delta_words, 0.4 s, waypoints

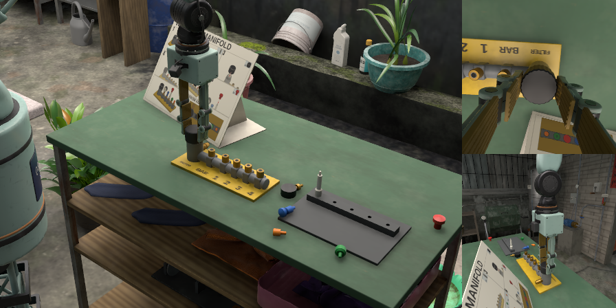R -98 870 1575, 0 100 0, -73 0 69, 52. Base. Camera 976, 0 52 86, 100 -1 0

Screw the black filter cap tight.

R right 0 open 14 B500500500
